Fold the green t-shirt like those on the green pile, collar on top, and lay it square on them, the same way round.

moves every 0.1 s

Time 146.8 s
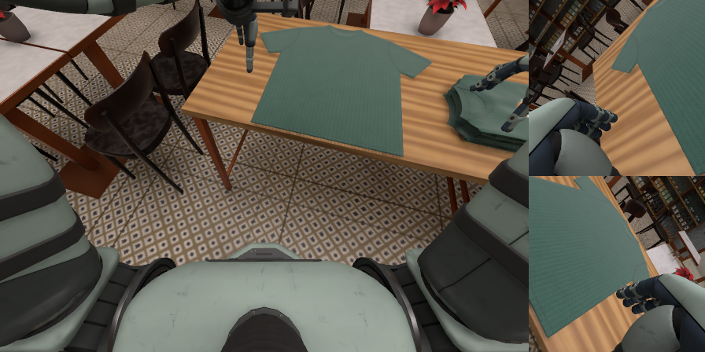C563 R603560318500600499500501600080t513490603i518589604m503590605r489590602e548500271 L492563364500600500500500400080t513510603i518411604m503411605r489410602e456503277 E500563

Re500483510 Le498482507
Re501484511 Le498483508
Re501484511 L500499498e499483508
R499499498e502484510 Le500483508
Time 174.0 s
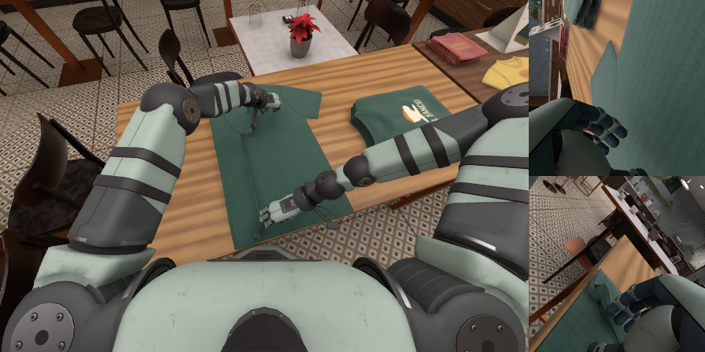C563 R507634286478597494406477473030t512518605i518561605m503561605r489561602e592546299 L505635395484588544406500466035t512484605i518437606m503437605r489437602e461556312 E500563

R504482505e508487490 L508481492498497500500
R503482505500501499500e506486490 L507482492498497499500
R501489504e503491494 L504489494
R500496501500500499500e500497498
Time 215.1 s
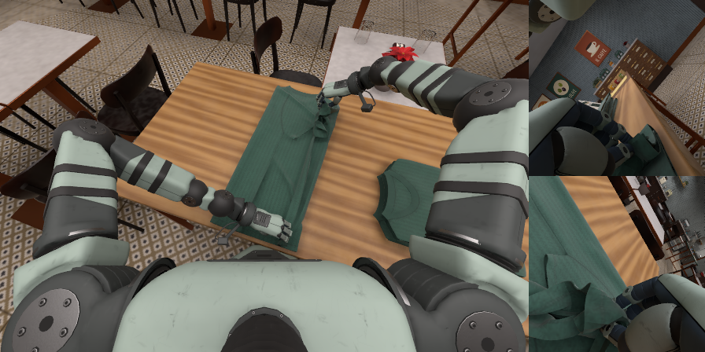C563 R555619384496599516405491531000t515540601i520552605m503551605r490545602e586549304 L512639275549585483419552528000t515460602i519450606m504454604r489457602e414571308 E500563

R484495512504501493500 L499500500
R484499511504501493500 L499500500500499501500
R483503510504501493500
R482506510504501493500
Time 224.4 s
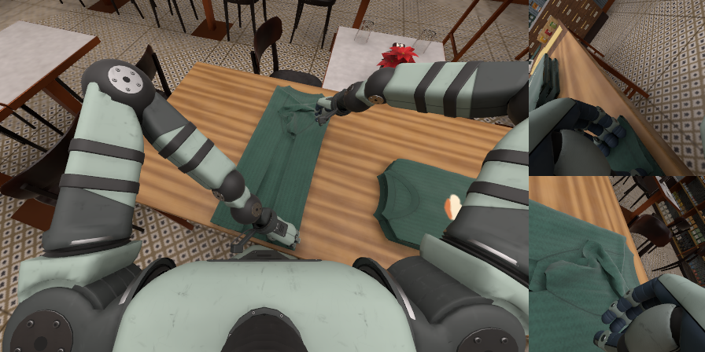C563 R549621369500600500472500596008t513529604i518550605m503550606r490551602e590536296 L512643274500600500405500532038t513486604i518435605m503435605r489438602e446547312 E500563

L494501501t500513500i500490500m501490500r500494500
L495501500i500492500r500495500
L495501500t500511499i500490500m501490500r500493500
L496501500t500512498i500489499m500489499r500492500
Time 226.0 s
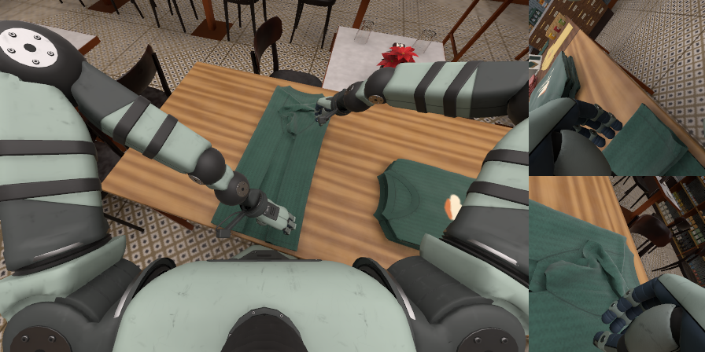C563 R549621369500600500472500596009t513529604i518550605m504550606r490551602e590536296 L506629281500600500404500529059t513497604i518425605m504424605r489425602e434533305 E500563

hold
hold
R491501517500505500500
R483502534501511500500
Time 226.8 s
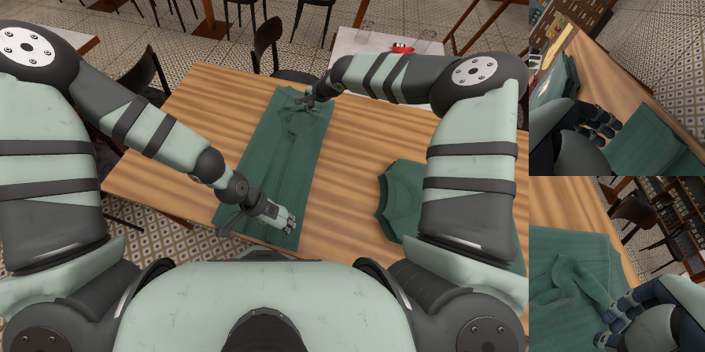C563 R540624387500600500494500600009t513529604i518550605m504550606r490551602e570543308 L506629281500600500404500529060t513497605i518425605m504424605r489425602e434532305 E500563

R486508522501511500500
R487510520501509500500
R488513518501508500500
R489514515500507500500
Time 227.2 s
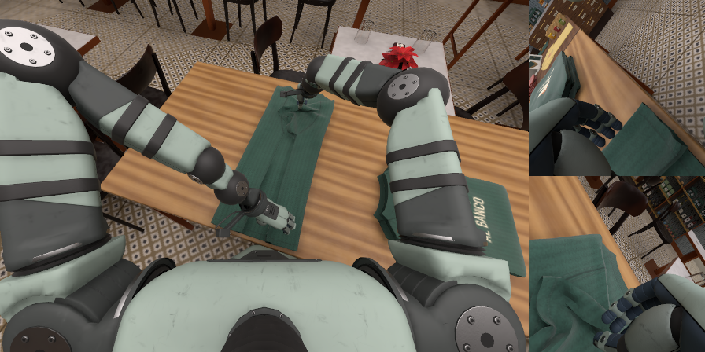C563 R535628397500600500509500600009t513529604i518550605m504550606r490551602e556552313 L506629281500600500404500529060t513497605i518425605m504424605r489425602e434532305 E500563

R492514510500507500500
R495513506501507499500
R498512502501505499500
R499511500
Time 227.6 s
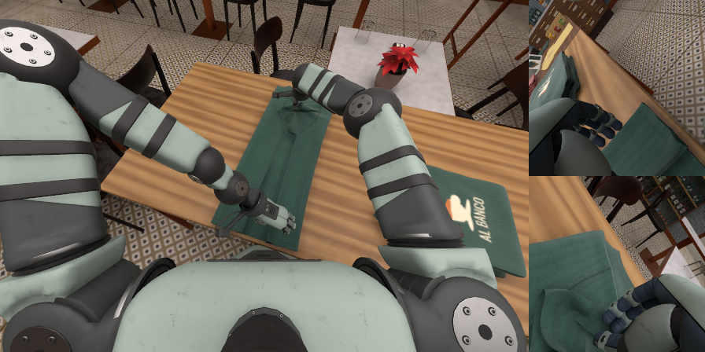C563 R532634401500600500518500598009t513529604i518550605m504550606r490551602e547561314 L506629281500600500404500529060t513497605i518425605m504424605r489425602e434532305 E500563

R501510499
R500510498
R500509498
R500508498t500498500i500502500m500501499r500501500
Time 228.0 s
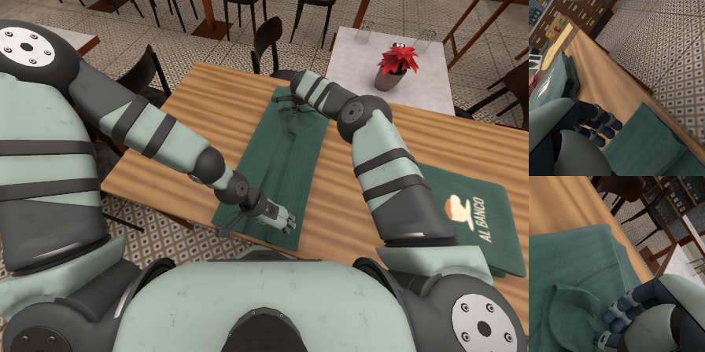C563 R532639401500600500519500598009t513529604i518550605m504550606r490551602e546565314 L506629281500600500404500529060t513497605i518425605m504424605r489425602e434532305 E500563

R500504497t500497500i500503500m500503499r500503500
R500501495t500498500i500501500m500501500r500501500
R500500494t500496500i500504500m500504500r500504500
R500500494t500498500i500502500m500502500r500502500
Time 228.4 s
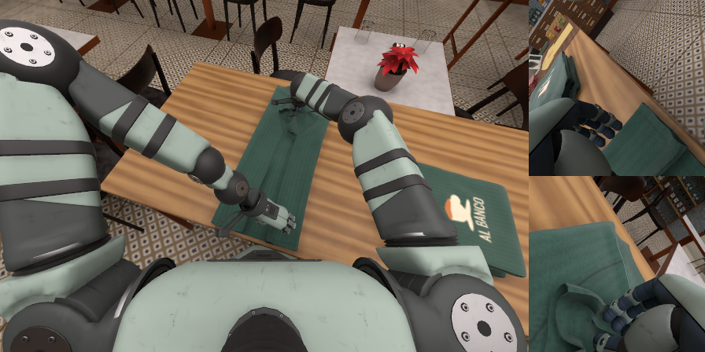C563 R532640400500600500518500598014t512526604i518553605m503553605r490553602e547565314 L506629281500600500404500529060t513497605i518425605m504424605r489425602e434532305 E500563

R500499494t500495500i500506500m500505500r500505500
R500499494t500498500i500503500m500502500r500501500
R500499494t500495500i500506500m500504500r500504500
R500499495t500498500i500502500m500502500r500502500
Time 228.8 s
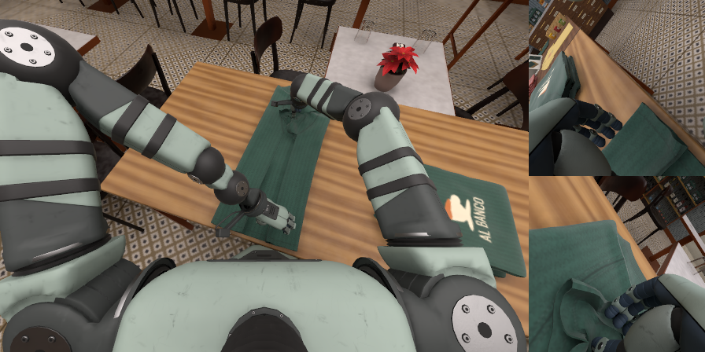C563 R532640398500600500519500598022t512523604i518558605m503557605r490557602e549563314 L506629281500600500404500529060t513497605i518425605m504424605r489425602e434532305 E500563

R499499495t500495500i500505500m500504500r500505500
R499500495t500497500i500501500m500502500r500502500
R500499495t501494500i500503500m500504500r500504500
R500499494t501496500i500501500m500502500r500501500
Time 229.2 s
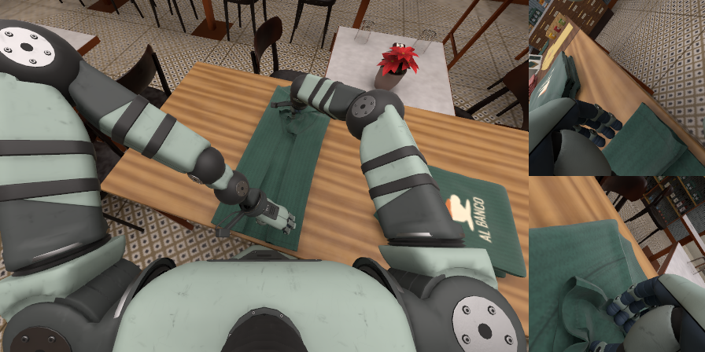C563 R532640397500600500518500598030t512519604i518562605m503561605r490561602e550561314 L506629281500600500404500529060t513497605i518425605m504424605r489425602e434532305 E500563

R500499494t501493500i500505500m500504500r500504500
R500500495t500497500i500501500m500502500r500502500
R500499495t500495500i500504500m500504500r500505500
R499499495t500497500i500501500m500502500r500502500
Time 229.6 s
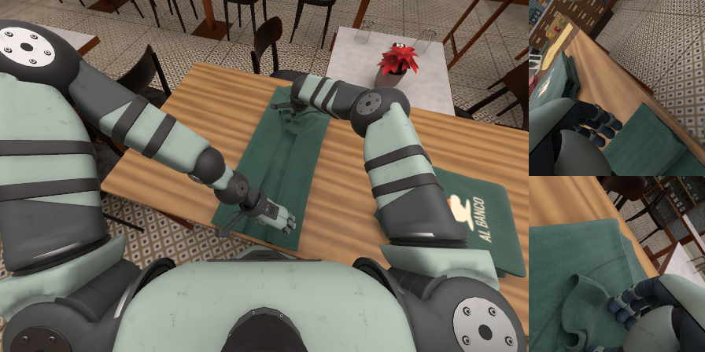C563 R531640395500600500519500598038t513514604i518565605m503565605r490565602e551560314 L506629281500600500404500529060t513497605i518425605m504424605r489425602e434532305 E500563

R499499495t500494500i500505500m500505500r500505500
R500499495t500496500i500501500m500502500r500502500
R500499494t500493500i500504500m500504500r500504500e505502500
R500500495t500496500i500501500m500501500r500501500
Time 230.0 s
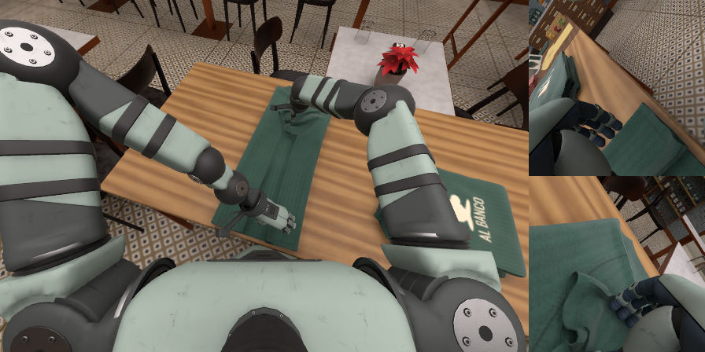C563 R531640394500600500519500598047t513509604i518568605m503569605r490569602e553559314 L506629281500600500404500529060t513497605i518425605m504424605r489425602e434532305 E500563

R500500495t500495500i500504500m500504500r500504500
R499499495t500498500i500502500m500502500r500502500
R499499495t500495500i500505500m500505500r500505500
R499500495t500491500i500507500m500507500r500507500
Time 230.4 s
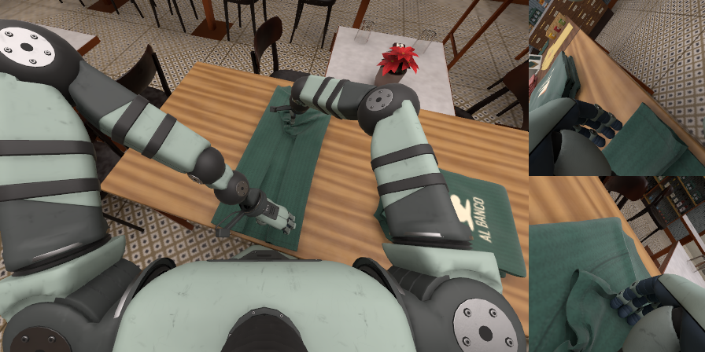C563 R531640392500600500519500598055t512505604i518572605m503572605r490573602e554558314 L506629281500600500404500529060t513497605i518425605m504424605r489425602e434532305 E500563

R500499496t501487499i500509500m500509500r500510500
R500497497t501485498i500510500m500511500r500510500
R501488498t501485495i500510499m500511500r500511500
R501478497t500492498i500507499
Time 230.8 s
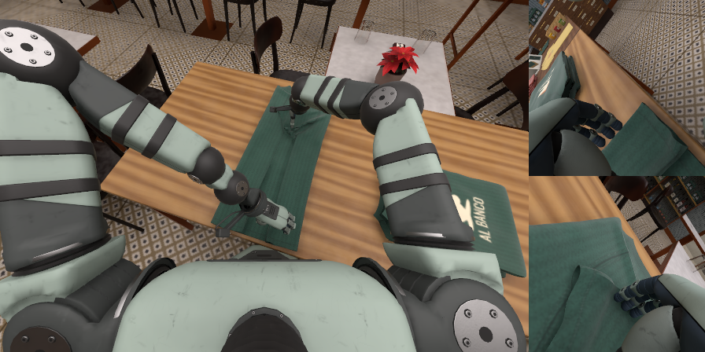C563 R531638391500600500519500598080t513488602i518585605m503585605r490586603e554557313 L506629281500600500404500529060t513497605i518425605m504424605r489425602e434532305 E500563

R501474495t500501501i500504499
R502477492500498500500
R506479488500497500500t500505502
R509481485
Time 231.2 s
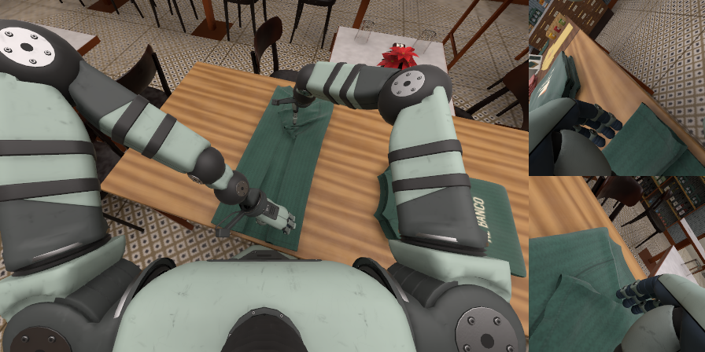C563 R532629388500600500516500599080t513489603i518589604m503588605r490590603e559548312 L506629281500600500404500529060t513497605i518425605m504424605r489425602e434532305 E500563

R512482481500498500500
R515484477500497500500
R517487474500497500500
R518490473
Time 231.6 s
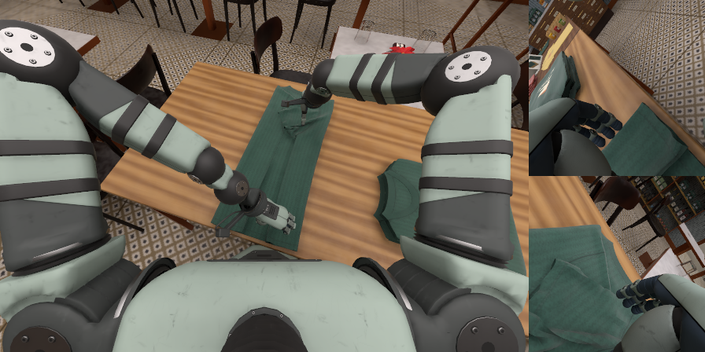C563 R537622379500600501513499599080t513490604i518589604m503588605r490590603e570540307 L506629281500600500404500529060t513497605i518425605m504424605r489425602e434532305 E500563

R512493482499499500500
hold
hold
R499500500500500500500
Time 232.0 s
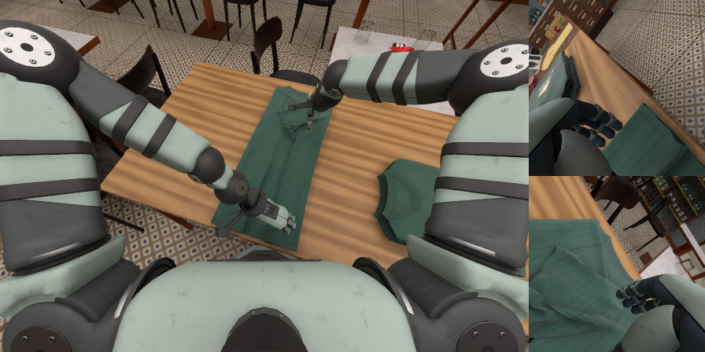C563 R540621375500600500512500599080t513490604i518589604m503588605r490590603e574537305 L506629281500600500404500529060t513497605i518425605m504424605r489425602e434532305 E500563

hold
hold
R500499498 B496502498
B488505494
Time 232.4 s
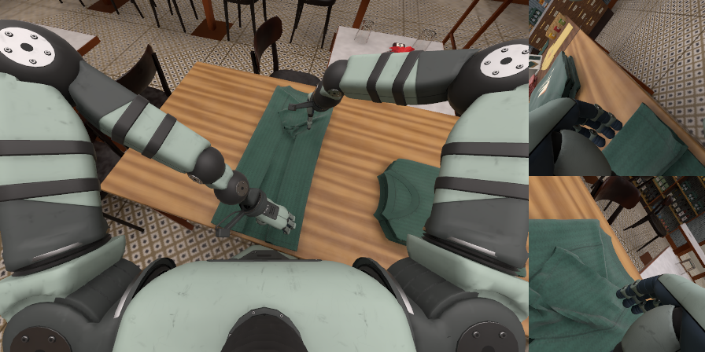C563 R540621375500600500512500599080t513490604i518589604m503588605r490590603e574537304 L506629281500600500404500529060t513497605i518425605m504424605r489425602e433532305 E500563

B479509489
B470513485
B462516482
B455519478
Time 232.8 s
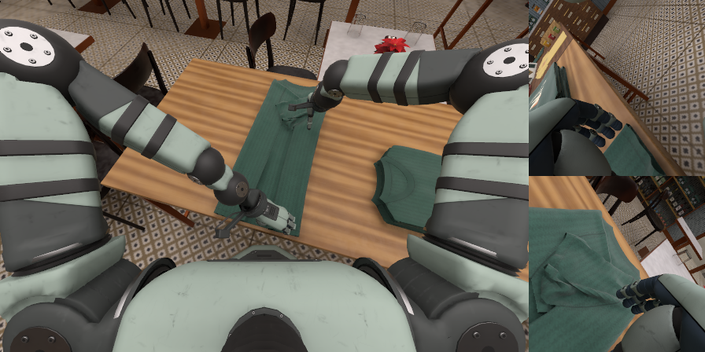C563 R540621374500600500512500599080t513490604i518589604m503588605r490590603e574537303 L506629280500600500404500529060t513497605i518425605m504424605r489425602e433532304 E500563

B449522475
B444524472
B440526471
B437528469
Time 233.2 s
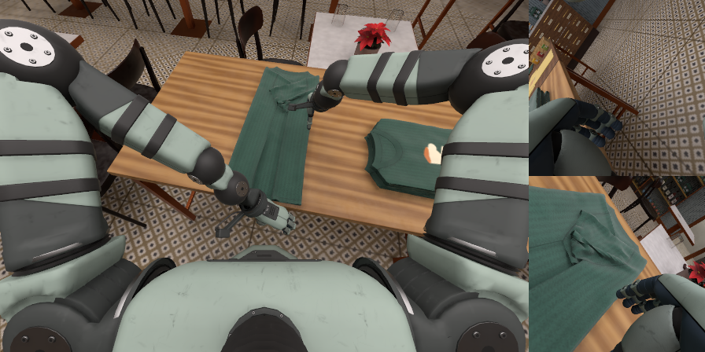C563 R540621375500600500512500599080t513490604i518589604m503588605r490590603e574537304 L506629280500600500404500529060t513497605i518425605m504424605r489425602e433532304 E500563

B435529468
B435529467
R499500500 B435529468
B436528469
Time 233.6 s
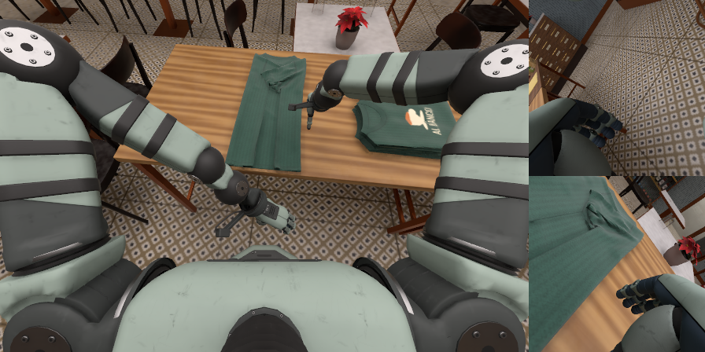C563 R540621375500600500512500599080t513490604i518589604m503588605r490590603e574537305 L506629281500600500404500529060t513497605i518425605m504424605r489425602e433532305 E500563

B440526470
B444524472
B450522475
B455519478
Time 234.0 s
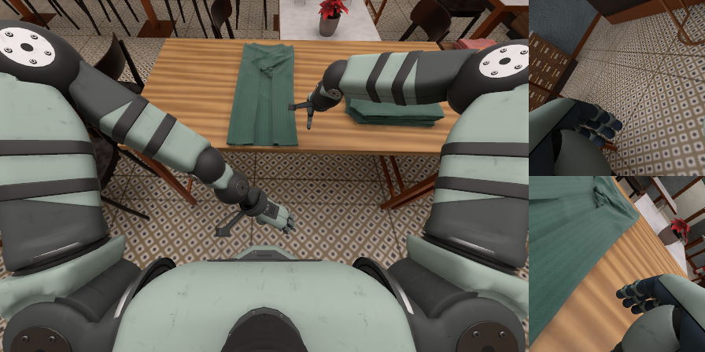C563 R540621376500600500512500599080t513490604i518589604m503588605r490590603e574537305 L506629281500600500404500529060t513497605i518425605m504424605r489425602e434533306 E500563

B463516482
B471512486
B480509490
B488505494
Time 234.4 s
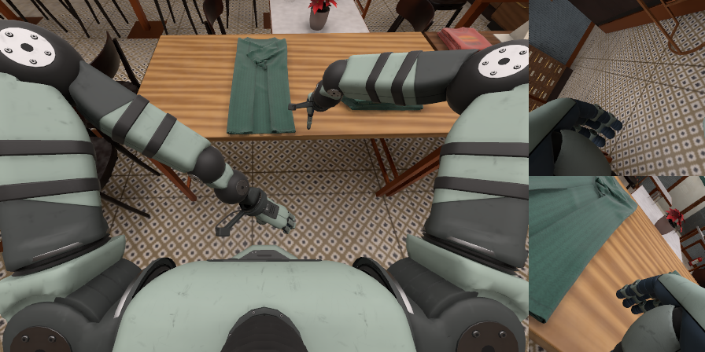C563 R540621376500600500512500599080t513490604i518589604m503588605r490590603e574538306 L506629282500600500404500529060t513497605i518425605m504424605r489425602e434533306 E500563

hold
hold
hold
hold
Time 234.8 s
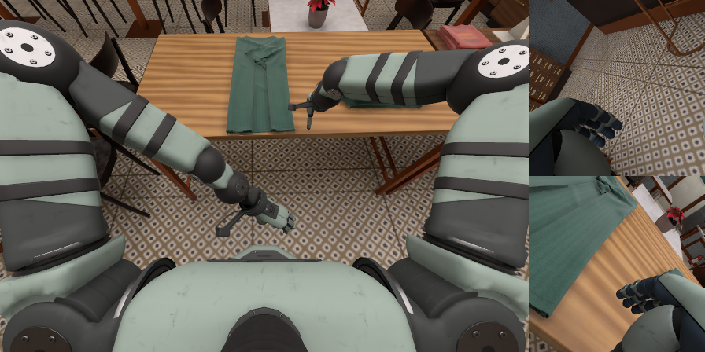C563 R540621375500600500512500599080t513490604i518589604m503588605r490590603e574537304 L506629281500600500404500529060t513497605i518425605m504424605r489425602e433533305 E500563

hold
hold
hold
hold
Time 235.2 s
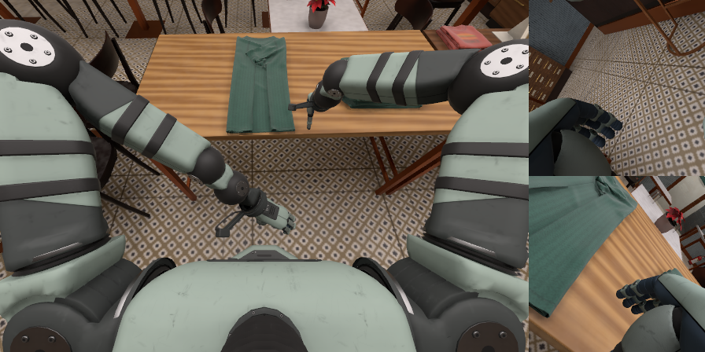C563 R540621375500600500512500599080t513490604i518589604m503588605r490590603e574537305 L506629281500600500404500529060t513497605i518425605m504424605r489425602e434532305 E500563

hold
hold
R499499495502500500500 L495499503500497499500t500501500i500499500r500499500
R498499492503500500500t500499500m500501500 L490498508500493499500t500502500i500498500m500498500r500497500
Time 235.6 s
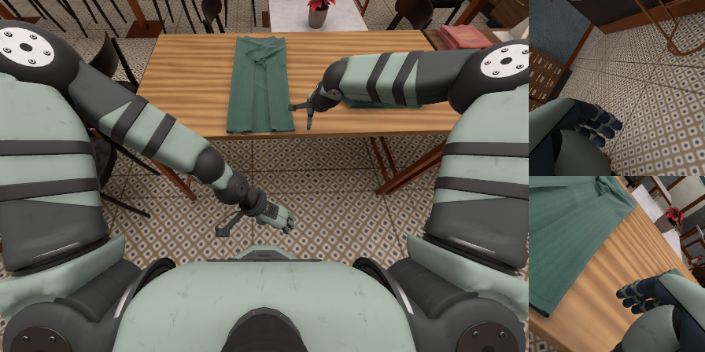C563 R540621375500600501512499599080t513490604i518589604m503588605r490590603e574537304 L505629281500600500404500527060t513497605i518424605m504424605r489424602e432533305 E500563

R498499491503499500500 L488497510500491498500t500502500i500498500
R498499491504499500500 L487497511501491498500t500502500i500498500
R498499490504499500500 L487498512501491498500t500502500i500498500m500498500r500498500
R498500489504499499500 L486498513500490498500t500502500i500498500
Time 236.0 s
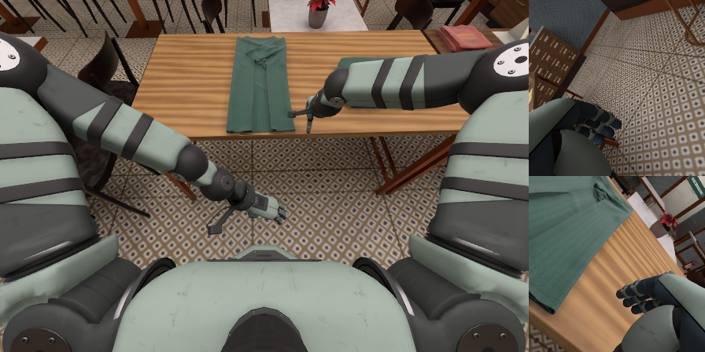C563 R539621371500600506511494599080t513490603i518589604m503589605r490590603e576536303 L500628287503600501401503514065t513500605i518422606m504422605r489421602e423533302 E500563

R498500489504500499500 L486498513500490498500t500503500i500497500m500497500r500497500
R498500489505500500500 L485498513501489498500t500502500i500498500
R498500489505499500500 L485498514501488498500t500502500i500498500m500497500r500497500
R498501489505499499500 L485498515500488497500t500502500i500498500
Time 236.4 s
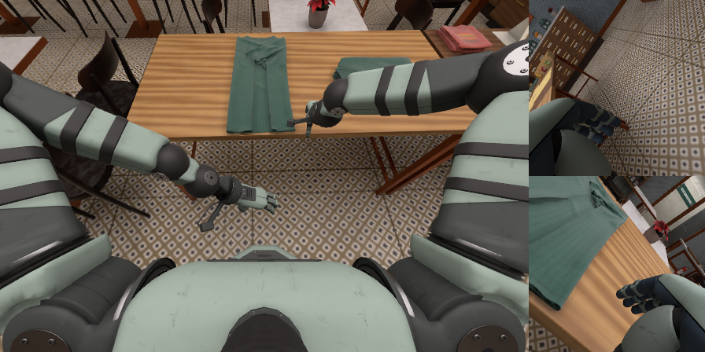C563 R539621367501599513510487599080t513490603i518589604m503589605r490590603e577535302 L494627293506600502400506498071t513502605i518419606m504419605r489418602e413534298 E500563

R498501489505499499500 L485498516500487497500t500503500i500497500m500497500r500497500
R497501489506499500500 L486498516501487497500t500502500i500498500
R497501490506499500500 L486498517501487498500t500502500i500498500m500497500r500498500
R497502490506499500500 L486499517500486498500t500502500r500498500
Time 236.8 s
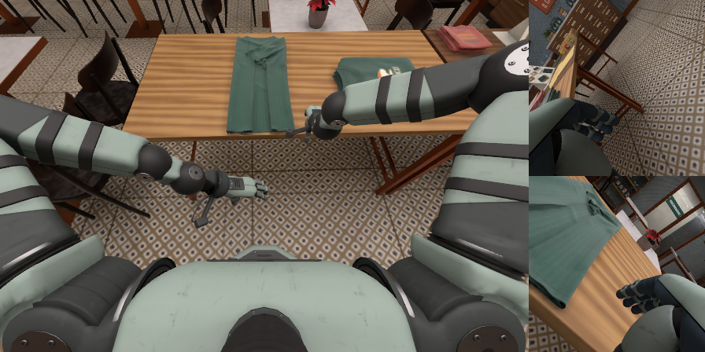C563 R538622364502598521509479597080t513490603i518589604m503589605r490590603e577535302 L488626300510599504403511480077t512506604i518415605m504416605r489415602e404537293 E500563

R497502490506499500500 L487499518500485497500t500502500i500498500m500498500r500497500
R496502490506499500500 L488499518501485497500m500498500
R496502491506499499500 L489499519501485497500t500502499i500498499m500497500r501498500
R496502492506499499500 L490499520501485497500m500498500
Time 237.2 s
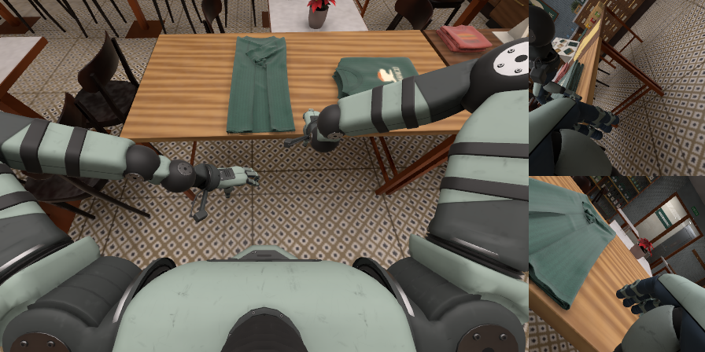C563 R536623360502595530507470595080t513490603i518589604m503589605r490590603e576536303 L483626309513599507410515459080t512508604i518415605m504413605r489412602e398539289 E500563

R495502493507499500500 L491500520503485496500t500503499i500496499m500497500r500497500
R495503494507499500500 L492500519505485495500r500498500
R494503494507498500500 L493500519506485494500
R494503494507498500500 L493500519507485494500
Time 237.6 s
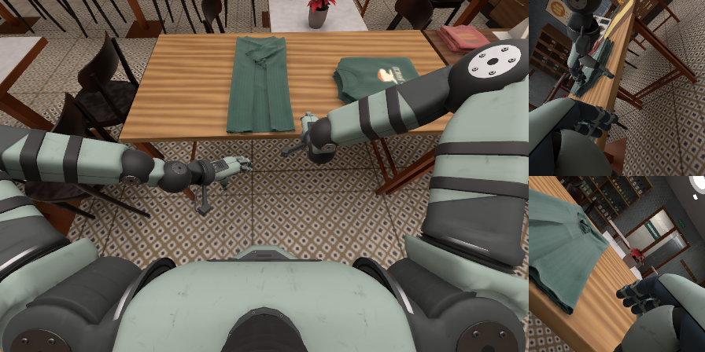C563 R534624358502592539505461592080t513490603i518589604m503589605r490590603e572538306 L480626318518597516422524442080t512510603i518412605m504410605r490410602e393545287 E500563

R494504494508498500500 L493501518508484495500
R493504494508498500500 L494502518509484495500
R493505495508498500500 L494502518509485494500
R493505494508498500500 L494502518509485494500
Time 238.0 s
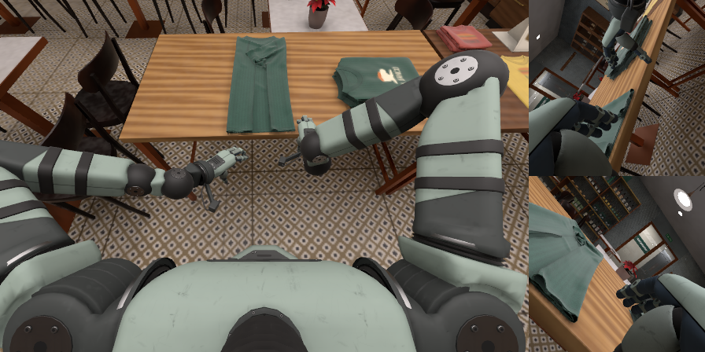C563 R531626357501587549503451587080t513490603i518589604m503589605r490590603e567544309 L477627326521593532440538430080t512511603i518412605m504410605r490410602e390555287 E500563

R493506494508498500500e498535510 L494503518508484494500
R492506494508498501500e506543507 L495503518508484494500
R492507494507497501500e519548504 L495504518509484494500
R496506495508498500500e528550498 L495504519509485495500
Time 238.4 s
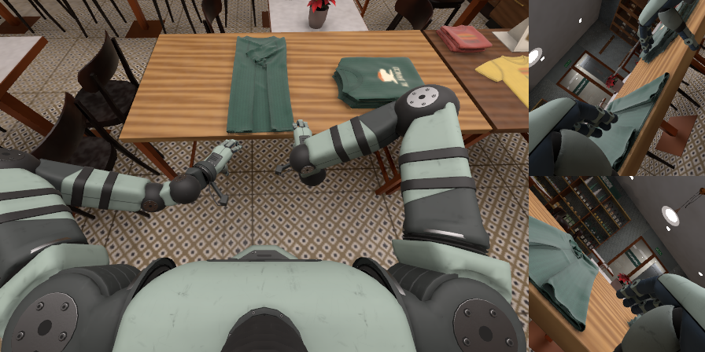C563 R528629356499581558500442581080t513490603i518589604m503589605r490590603e570560312 L475628335520586547461551423080t512511603i518412605m504410605r490410602e391572290 E500563

R500506496509499500500e520538496 L494504519508485495500
R500506496508499500500 L495504519509485494500e521547508
R498506498507499500500 L495506519508486496500e520546503
R497506500506499500500e490503503 L495506519508489498500e517536498
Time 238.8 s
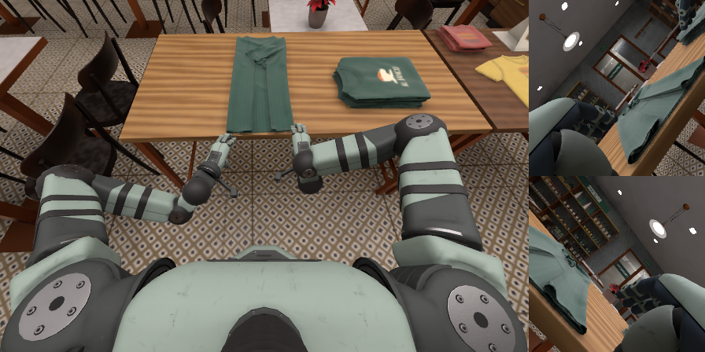C563 R528631356499574567498433574080t513490603i518589604m503589605r490590603e575573311 L472630343514579559481561423080t512511603i518412605m504410605r490410602e398590292 E500563

R497507502505500501500e484497505 L498507521508491499500e516530500
R496507506504500501500 L500508521507492499500e516526499
R496507508504500500500e477493506 L501509521507492499500e517525499
R496507510504500500500e474492506 L502511521507492499500e517524499
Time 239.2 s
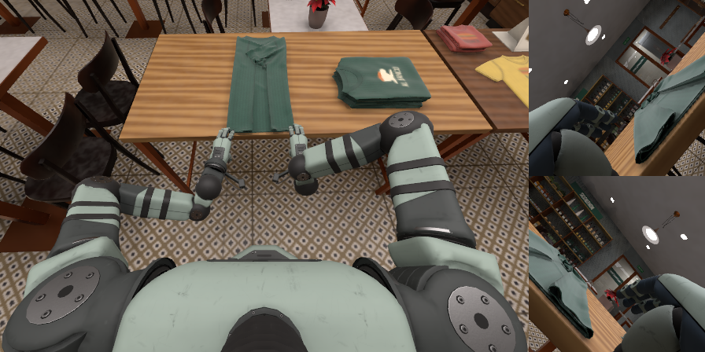C563 R526635359499570572499428570080t513490603i518589604m503589605r490590603e568572313 L471634353508572568491569428080t512511603i518412605m504410605r490410602e405602292 E500563

R496508511504500500500e473492505 L502511520507493500500e519523497
R496508511504500500500e474495504 L502511519506493500500e519523496
R496508510504500500500 L502511518505493500500e518521495
R496508509503500500500 L501511516505494499500e517519495
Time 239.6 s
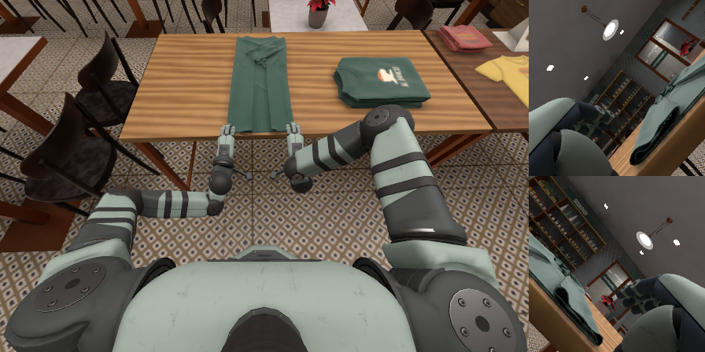C563 R524638364498565576499424565080t513490603i518589604m503589605r490590603e559570314 L472639362501566575499575434080t512511603i518412605m504410605r490410602e413611290 E500563

R497509509 L500510514e512514495
R498509510 L500510514501499500500e506507497
R498509510 L500509513
R499509510 L500509511
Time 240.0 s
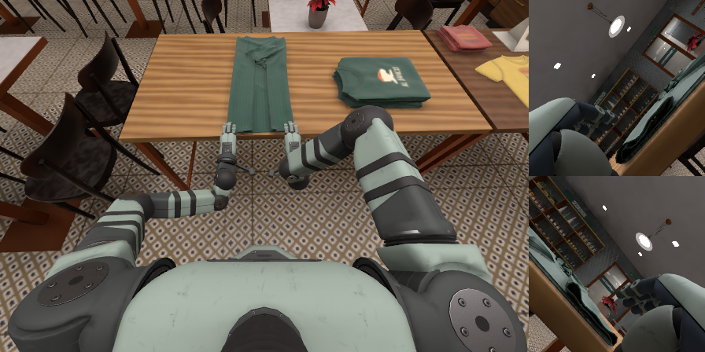C563 R523642369498564577498423564080t513490603i518589604m503589605r490590603e550571314 L471644368499565576501576436080t512511603i518412605m504410605r490410602e416615289 E500563

R500509510 L500509510
R501508510 L500509510
R501509509 L501508509
R501509509 L501507508
